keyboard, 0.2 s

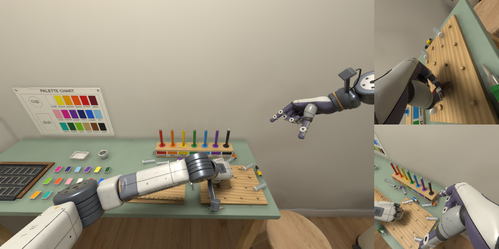R 336 298 444, -56 79 -25, -30 9 95, 72, tips 15 -12 123, 15 106 124, 6 44 74, -10 40 66, -21 39 60. L 117 523 404, -10 90 43, -96 2 -28, 0, tips 15 -36 124, 16 -58 125, 6 -44 71, -10 -40 63, -21 -39 57. Base. Camera 558, 0 55 84, 100 0 0

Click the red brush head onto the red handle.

R> x1 L> a10 r18 w6 k3 q4 l6 x1 thumb -1 5 3 index -1 -5 3 middle 0 0 -1 ring 0 0 -2 little 1 -1 -1
